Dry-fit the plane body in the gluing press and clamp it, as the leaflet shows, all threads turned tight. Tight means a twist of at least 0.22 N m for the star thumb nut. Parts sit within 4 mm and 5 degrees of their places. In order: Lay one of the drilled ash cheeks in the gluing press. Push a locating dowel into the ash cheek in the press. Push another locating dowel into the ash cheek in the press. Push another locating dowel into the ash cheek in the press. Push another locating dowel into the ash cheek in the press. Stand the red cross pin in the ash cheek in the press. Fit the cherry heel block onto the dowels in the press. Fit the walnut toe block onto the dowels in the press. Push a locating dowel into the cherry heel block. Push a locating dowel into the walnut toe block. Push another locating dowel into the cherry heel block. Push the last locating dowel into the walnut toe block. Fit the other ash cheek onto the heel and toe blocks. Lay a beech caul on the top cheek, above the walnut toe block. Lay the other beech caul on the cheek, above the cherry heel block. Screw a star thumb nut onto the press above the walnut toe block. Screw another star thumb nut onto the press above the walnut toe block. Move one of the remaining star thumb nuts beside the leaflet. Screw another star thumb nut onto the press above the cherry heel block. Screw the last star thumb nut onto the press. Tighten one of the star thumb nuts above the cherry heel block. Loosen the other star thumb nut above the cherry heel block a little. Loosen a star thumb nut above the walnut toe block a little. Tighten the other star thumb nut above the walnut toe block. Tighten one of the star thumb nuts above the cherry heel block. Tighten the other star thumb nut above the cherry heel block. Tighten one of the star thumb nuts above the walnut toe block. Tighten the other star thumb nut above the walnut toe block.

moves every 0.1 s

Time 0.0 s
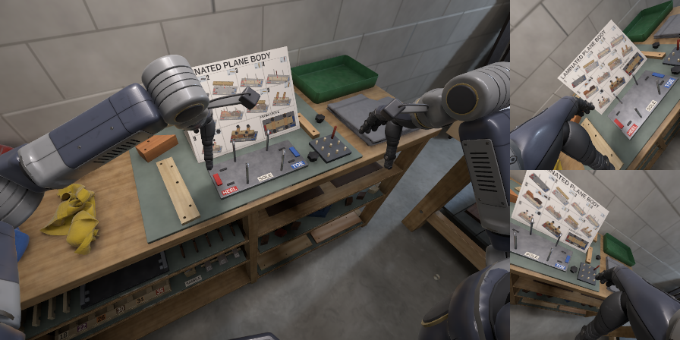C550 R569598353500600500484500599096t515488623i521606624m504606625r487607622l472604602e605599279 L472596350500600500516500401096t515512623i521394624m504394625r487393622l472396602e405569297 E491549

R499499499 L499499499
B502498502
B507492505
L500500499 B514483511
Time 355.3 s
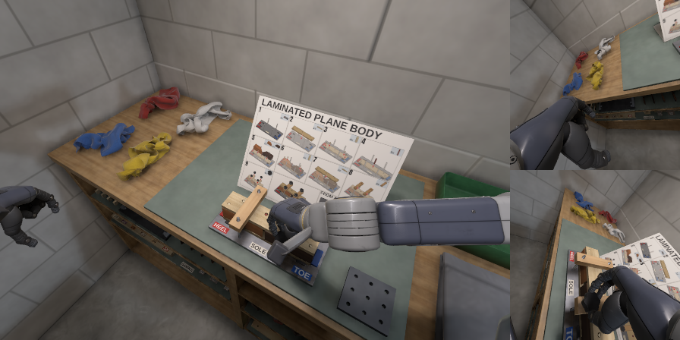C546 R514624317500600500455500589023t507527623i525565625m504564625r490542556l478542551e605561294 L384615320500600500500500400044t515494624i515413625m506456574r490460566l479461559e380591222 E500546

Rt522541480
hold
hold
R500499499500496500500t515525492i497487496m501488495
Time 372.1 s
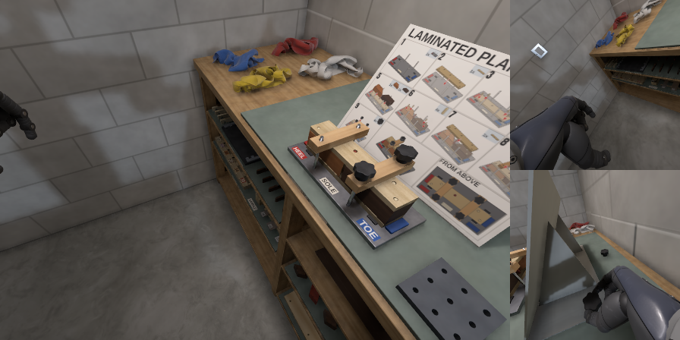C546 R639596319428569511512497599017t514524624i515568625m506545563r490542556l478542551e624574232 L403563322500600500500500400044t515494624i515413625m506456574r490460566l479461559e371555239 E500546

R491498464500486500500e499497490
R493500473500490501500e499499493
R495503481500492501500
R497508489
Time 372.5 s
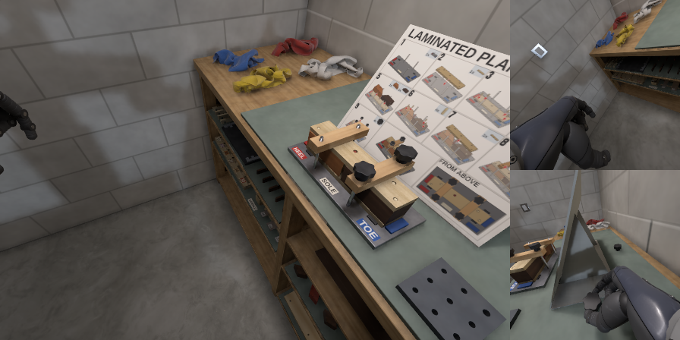C546 R637597309427568501499497600017t514524624i515568625m506545563r490542556l478542551e623574229 L403563322500600500500500400044t515494624i515413625m506456574r490460566l479461559e371555240 E500546

R498510495500498500500
R499507498
hold
hold
hold
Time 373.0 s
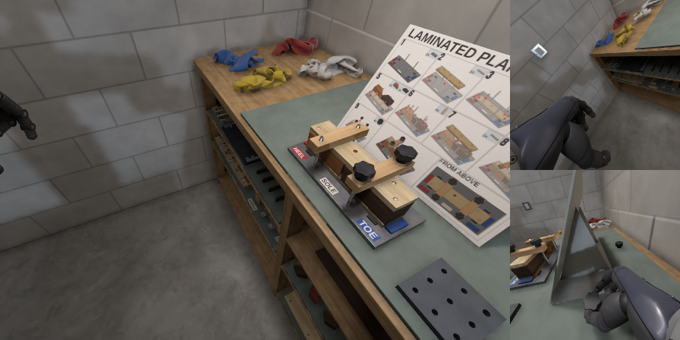C546 R636600308427568500497497600017t514524624i515568625m506545563r490542556l478542551e623576229 L403563322500600500500500400044t515494624i515413625m506456574r490460566l479461559e371555239 E500546

R499504499500499501500
R499510499501498501500
R499511499502498501500
R499509499
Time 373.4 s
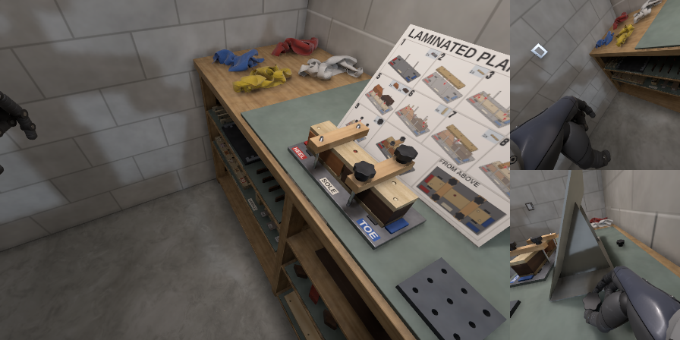C546 R636603308426567499495496600017t514524624i515568625m506545563r490542556l478542551e623578230 L403563322500600500500500400044t515494624i515413625m506456574r490460566l479461559e371555239 E500546

R499505499
hold
hold
hold
Rt501515496i503486496r500501500
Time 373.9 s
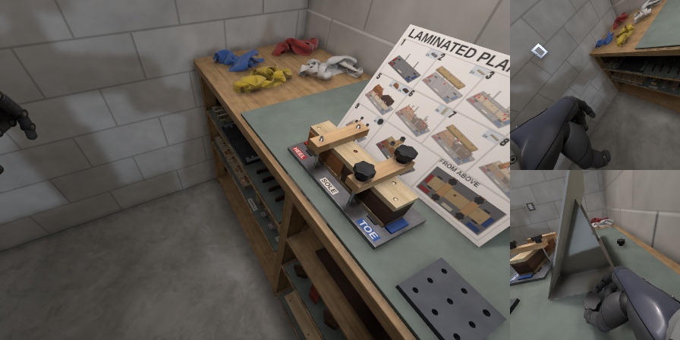C546 R636604308426567499495495600017t515524624i515568625m506545563r490542556l478542551e623579230 L403563322500600500500500400044t515494624i515413625m506456574r490460566l479461559e371555239 E500546

Rt500505499i501495499r500501500
Rt500499500i500501500r500499500
Rt499498500i499502500r500499500
Rt499497500i499503500
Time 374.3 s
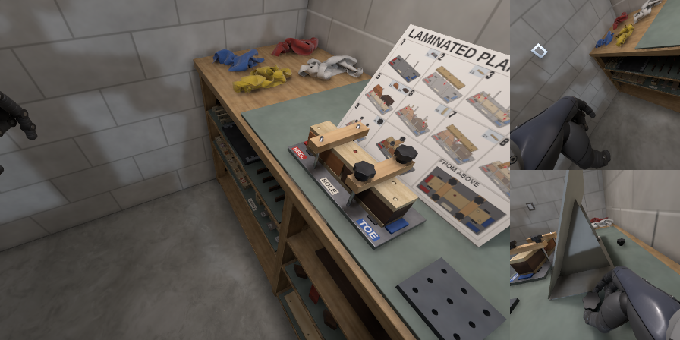C546 R636604308426567499495495600020t515523624i515570625m506545563r490542556l478542551e622579230 L403563322500600500500500400044t515494624i515413625m506456574r490460566l479461559e371555239 E500546

Rt500496500i500503500
Rt500491500i500509500m500499505r500499504l501498502
Rm500499506l501498505
Rm500500506r500499507l500499504 L499500499
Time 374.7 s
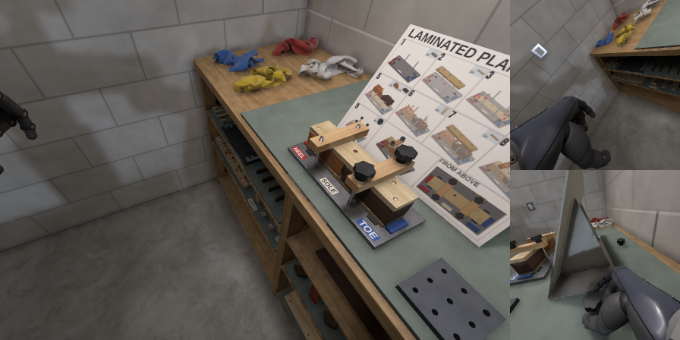C546 R636605308426567499495495600029t515516624i514577625m506544566r490541558l479540552e622579230 L403563322500600500500500400044t515494624i515413625m506456574r490460566l479461559e371555239 E500546

Rm500500506l499501504
Rm500500505r500500504l500499504
Rr500500502
Rm500500502r500500502l501499503
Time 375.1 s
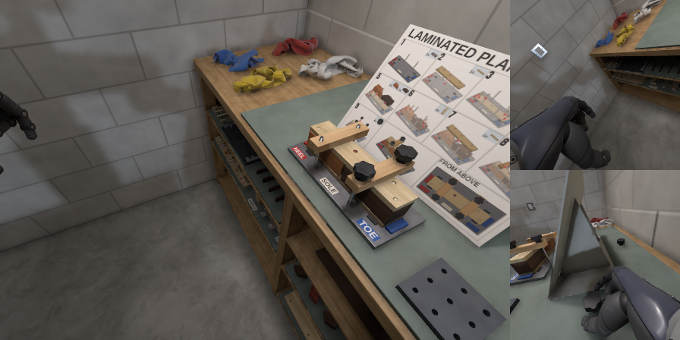C546 R636604308426567499495495600034t515513624i514580625m506544574r490540565l479539559e622579230 L402563322500600500500500400044t515494624i515413625m506456574r490460566l479461559e371555239 E500546

hold
R500498499
R500490499
R500482500
R501482506501501500500e503489503
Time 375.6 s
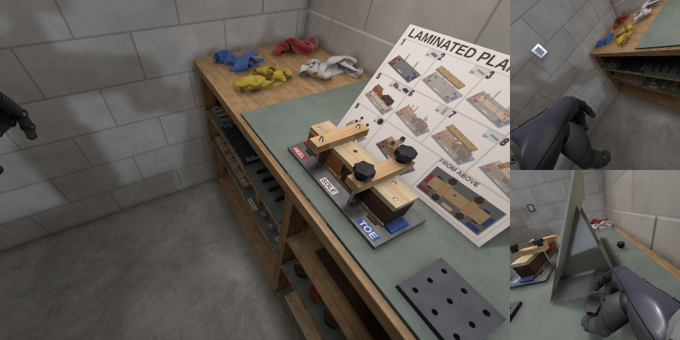C546 R636600309426567500495495600034t515513624i514580625m506544574r490540566l479539560e623577230 L402563322500600500500500400044t515494624i515413625m506456574r490460566l479461559e371555239 E500546

R503485513501503501500
R506489523501506501500
R509491532501508501500
R511491539501509501500
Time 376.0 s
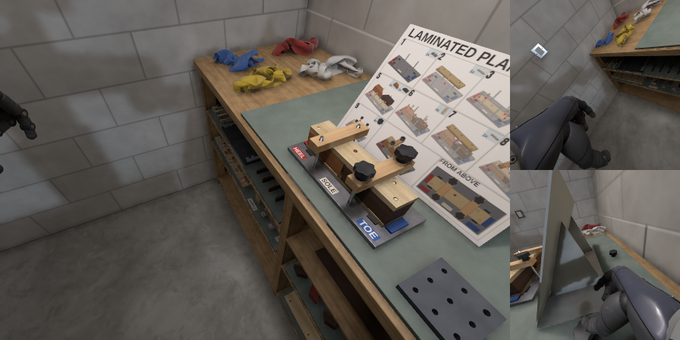C546 R640595321425566507504494600034t515513624i514580625m506544574r490541566l479539560e624574236 L402563323500600500500500400044t515494624i515413625m506456574r490460566l479461559e371555240 E500546

R512490544502510501500e502491529
R513489546502511500500
R512489547502511500500
R510492547502512501500
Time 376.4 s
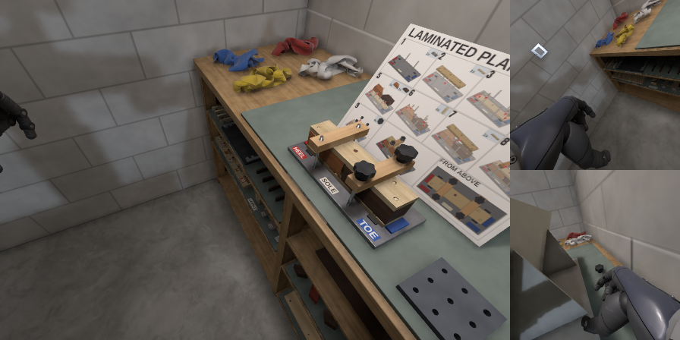C546 R645590342427565521520491598034t515513624i514580625m506544574r490541566l479539560e625570250 L402562322500600500500500400044t515494624i515413625m506456574r490460566l479461559e371555239 E500546

R507496548503514501500
R503500549503516501500e497502518
R498504548503516501500e497505513
R493508546503517501500e497511507
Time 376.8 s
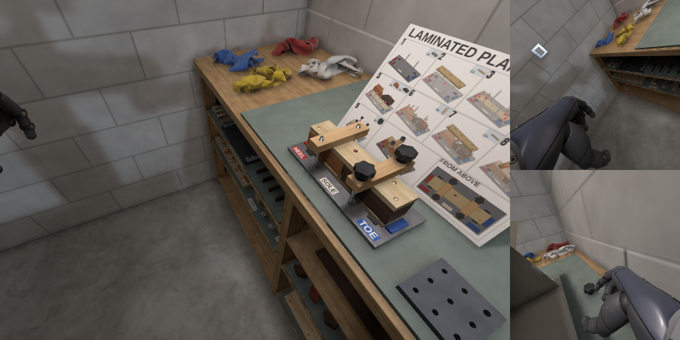C546 R646591364432562539541488590034t515513624i514580625m506544574r490541566l479539560e623571260 L402563322500600500500500400044t515494624i515413625m506456574r490460566l479461559e371555239 E500546

R490511543503518501500e498513503
R489512537503516501500e498511503
R490511530503513501500
R492508522502510501500
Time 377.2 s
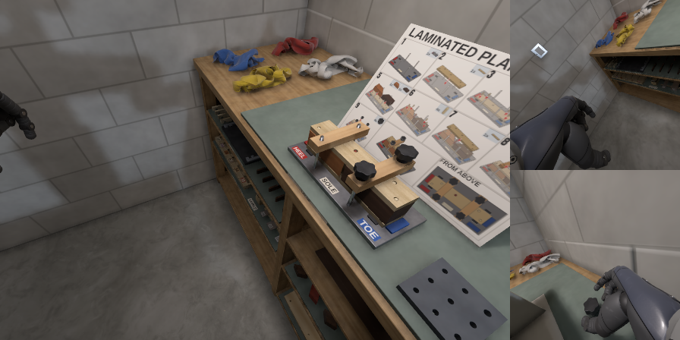C546 R642596380441559555560486579034t515513624i514580625m506544574r490541566l479539560e622575262 L402562322500600500500500400044t515494624i515413625m506456574r490460566l479461559e371555239 E500546

R494505515501507501500
R497502507501504500500
hold
R500500498
